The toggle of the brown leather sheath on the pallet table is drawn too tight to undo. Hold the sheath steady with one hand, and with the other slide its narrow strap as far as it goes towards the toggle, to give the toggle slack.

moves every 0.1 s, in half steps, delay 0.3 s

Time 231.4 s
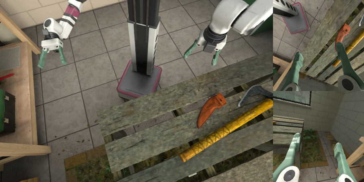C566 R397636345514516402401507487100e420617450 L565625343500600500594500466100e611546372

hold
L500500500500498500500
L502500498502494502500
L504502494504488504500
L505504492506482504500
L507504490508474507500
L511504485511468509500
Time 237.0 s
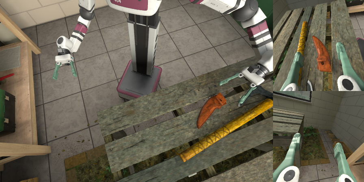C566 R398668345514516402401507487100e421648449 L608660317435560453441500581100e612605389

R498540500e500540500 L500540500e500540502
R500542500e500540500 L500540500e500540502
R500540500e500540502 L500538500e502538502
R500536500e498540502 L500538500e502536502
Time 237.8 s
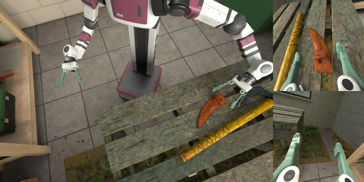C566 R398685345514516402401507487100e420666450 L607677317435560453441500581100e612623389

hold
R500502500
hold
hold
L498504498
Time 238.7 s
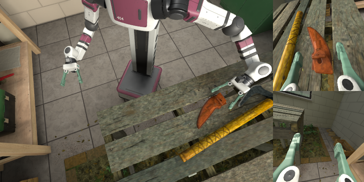C566 R398687345514516402401507487100e420668450 L607679316435560453441500581100e612625389

L494540492
L498534498
L498524500
L498512500500500500500
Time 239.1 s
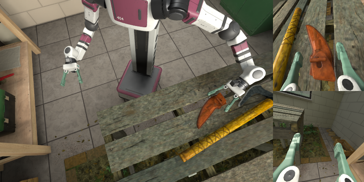C566 R398687345514516402401507487100e420668450 L604686314436560452441500580100e609632387

hold
hold
L500504500500500500460
L500504500500500500490
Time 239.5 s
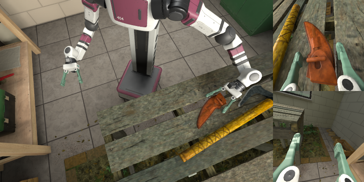C566 R397687345514516402401507487100e420668450 L604689314436560453441500580100e607634385

L500504500500500500490
L500504500500500500490
hold
hold
L500504500500500498490
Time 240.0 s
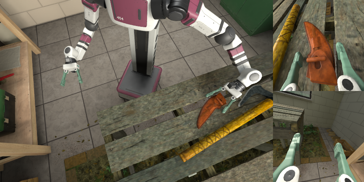C566 R397687345514516402401507487100e420668450 L604689314436560452441500580100e607635385

L500504498500498498490
L502506496500498500490
L502506496500500500462
L500506498
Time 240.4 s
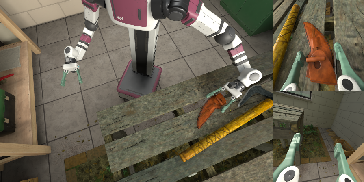C566 R397687346514516402401507487100e420668450 L604689315436560453441500581086e608634386

hold
hold
hold
hold
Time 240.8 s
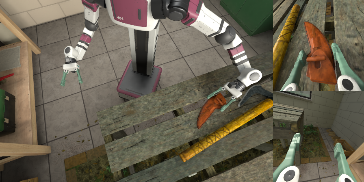C566 R397687346514516402401507487100e420668450 L604689314436560452441501580076e607634386

hold
R506494494500496502500 L498496498
R511488489498492502500 L494484498
R521480481498486504500 L478470497500504500500
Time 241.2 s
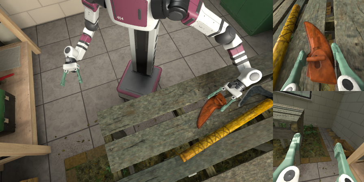C566 R397687346514516402401507487100e420668450 L605689314436560452441501580076e607634386

R530474474496480506500 L458464501500510500500
R544472467497474508500 L434468500500516500500
R554476461498468508460 L414478497498518502500
R560482458503466510460 L404488496498520502500
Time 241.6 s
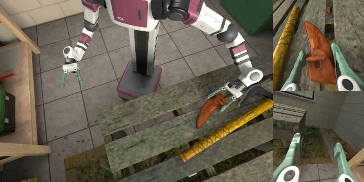C566 R401683342521515403402504479100e417668446 L601685313435561454443500582076e610629388

R564490460505464510460 L402494496500522500500
R566496462505464510500 L402496496500522500500
R566498462505466512460 L404498496500522502500
R566500462507466512460 L404500496500522502500
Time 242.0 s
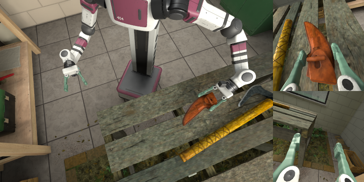C566 R413679334542517411410497457100e414668435 L582681313429561464455500589075e611627388

R566502464509466511460 L402500496500522500500
R566502466509466511460 L402498496500522500500
R566502468509466511460 L401498494500522502500
R566504468511468513460 L401500494500522502500
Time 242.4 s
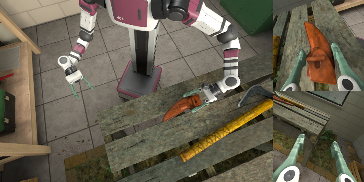C566 R428678325562525425425493435070e415668420 L560681312424560476470500595075e606635382

R566504470511468513460 L401500494500522500500
R566502472511468513462 L403502494500522500500
R567502476511468515500 L404504496500522500500
R569504478511468515500 L406508496500520500500
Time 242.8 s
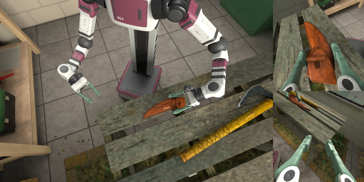C566 R443679318575536445444492418034e418664403 L539681311421560489486500599075e596647373

R569504480511470515500 L414514495500518500500
R567502484511472517500 L434524496500514500500
R565502488511472517500 L456532497500510500500
R558502492509476515500 L478528499
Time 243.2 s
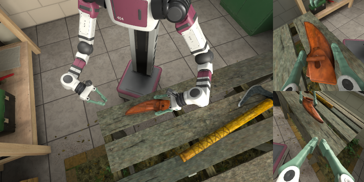C566 R458680312581548468467494406000e424658387 L517683310420561501502501600075e580656363

R548500495507480514500 L492518500
R532498498505486510500 L500508502
R518498499502492506500 L500504502500500500500
R506500500502498502500
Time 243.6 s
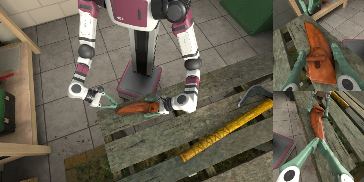C566 R472681310579560488486498401000e430649375 L509689309421561506508500600075e572659361

R502500500
R500500500500500500500
hold
hold
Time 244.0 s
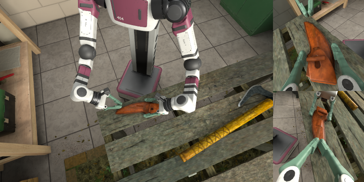C566 R476681310577563493491500400000e432647373 L509689309420560506508500600075e572659361

L502504502
hold
R500504500
R502508500
R506514500
R506520500 L500504502
R508522498500502500500
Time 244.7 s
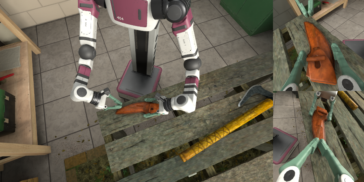C566 R476681310577563493492500400000e432647373 L509689309420560506508500600075e572659361

R510520497
R512514499
R516506499
R520504499
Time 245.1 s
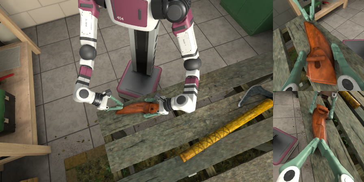C566 R478685310577563493491500400000e433647373 L509689309420560506508500600075e572659361

R522504499
R524504497
R524504497
R530504498 L500504502
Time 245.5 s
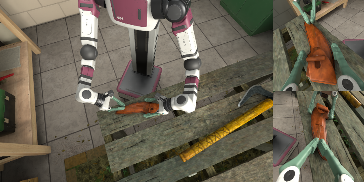C566 R480686309577563493491500400000e435647373 L509689309420560506508500600075e572659361

R534504498
R530504498
R528504498
R530504498
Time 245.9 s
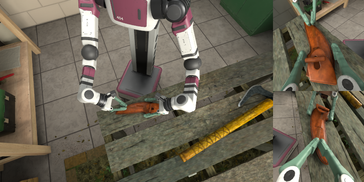C566 R483686309577563493491500400000e437647372 L509689309420560506507500600075e573659361

R532504498
R530504498
R532504498
R534504498
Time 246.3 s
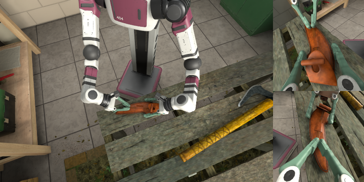C566 R487686309577564493491500400000e439646371 L509689309420560506507500600075e573659361

R536504500
R534504500
hold
hold
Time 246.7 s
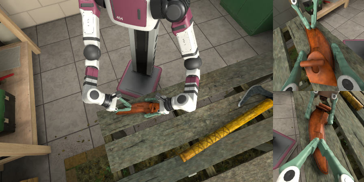C566 R488686308576564492490500400000e440646371 L510689309421561505506500600076e574659362

R526502500
R518498501500498496540
R506486502500500496540
R496468502500500496540
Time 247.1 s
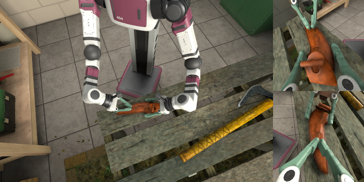C566 R488686308576564493490500400000e440646371 L510689309421561505506500600075e574659362

R490446503500500496540
R480440501500500498540
R482442501500500498540
R488452501500500500540
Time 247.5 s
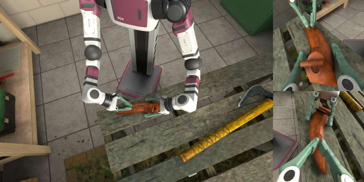C566 R489682309577563493491500400001e439647372 L510689309421560506508500600075e573659361

R492468500500500500540
R494482500500500498540
R494492500502500498540
R496496500502500500540
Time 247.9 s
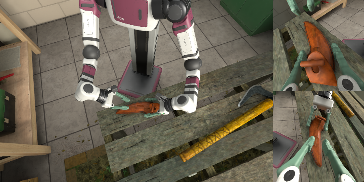C566 R486670309577563493491499400034e437646371 L510689309421561507509500600075e573659361

R500500500500500500540
R500500500500500500535
hold
R500500498
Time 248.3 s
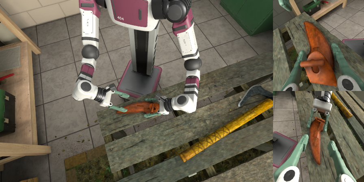C566 R485668309577563493490500400070e437646371 L510689309421561507509500600075e573659361

hold
hold
L496496500
L500486502
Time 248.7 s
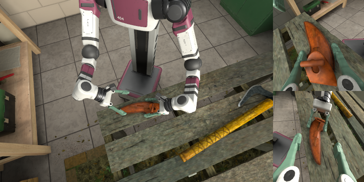C566 R485668309577563493490500400100e437645371 L510689309421561507509500600075e573659361

L518472503500494500500
R500500502 L542464503500490500500
L568470504500486502500
L586480505500482502500
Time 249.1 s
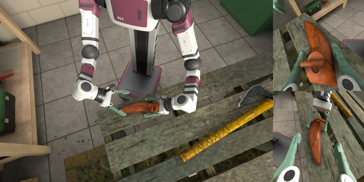C566 R485668309577563493490500400100e437645371 L510687309421561506508500600075e575658362

L592488504500480502500
L595494506500480500500
L595498506500480500500
L594500504500480500500
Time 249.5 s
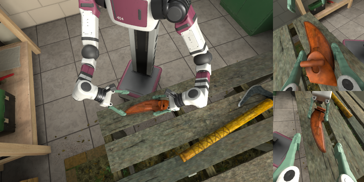C566 R485668309577563493491500400100e437645371 L526681310420560496496500600075e591650369

L594500504500478500500
R500500500 L596500504500478500500
L596500504500478500500
L596502504500478500500
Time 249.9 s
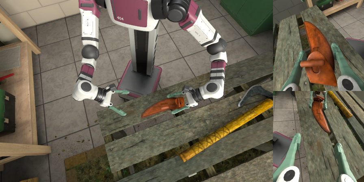C566 R485668309577563493490500400100e437645371 L547681311422560484480500598075e603639379

L596502504500478500500
L596502504500478500500
L596504504500478498500
L596506504500478498500
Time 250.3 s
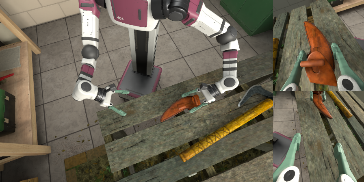C566 R485668309577563493490500400100e437645371 L569681312425560471464500593075e610630386

L592510504498480500500
L586518503498480500500
L566528502500484500500
L542534501500490500500
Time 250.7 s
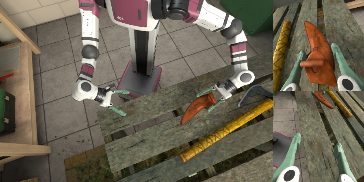C566 R485668309577563493490500400100e437645371 L591681313432561459449500586075e611627389

L520532501
L504522502502498500500
L498510500
hold
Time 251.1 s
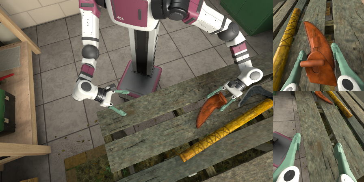C566 R485668309577563493490500400100e437645371 L604687313436560452440501580075e608633387

hold
hold
L500500500500500500500
hold
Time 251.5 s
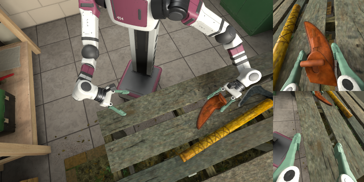C566 R485668309577563493490500400100e437645371 L604689313437560452440501580075e608634386

hold
hold
L500500500500500500524
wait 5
L500500500
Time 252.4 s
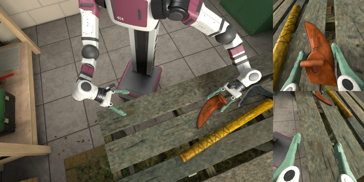C566 R485668309577563493490500400100e437645371 L604689313437560452440501580083e608634386

hold
L500498500
L498492502
L500480502
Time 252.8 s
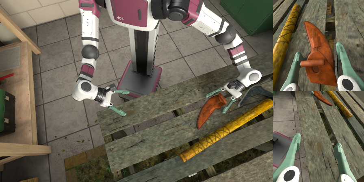C566 R485668309577563493490500400100e437645371 L604689313437560452440501580100e608634386

L502464502
L504450504
L506438508
L511436509
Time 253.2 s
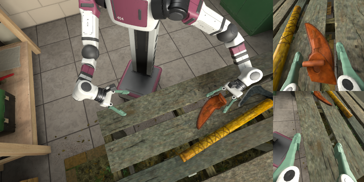C566 R485668309577563493490500400100e437645371 L604685313437561452440501580100e610630388

L515444511
L517458513500500502500
L515476511
L508488507
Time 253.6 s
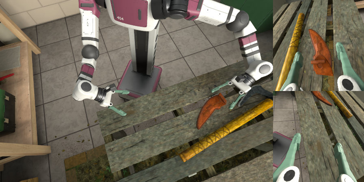C566 R485668309577563493490500400100e437645371 L607672315437561452440501580100e615615391

hold
hold
L500500500
hold
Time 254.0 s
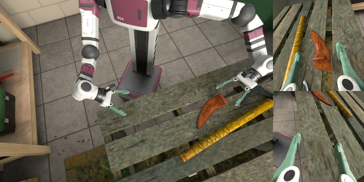C566 R485668309577563493490500400100e437645371 L609668317436560452440500580100e615611391

hold
hold
hold
hold
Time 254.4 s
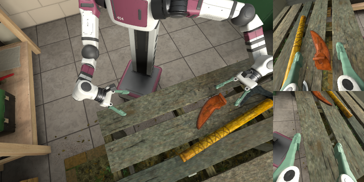C566 R485668309577563493490500400100e437645371 L609668317436560452440500580100e615611391

hold
hold
hold
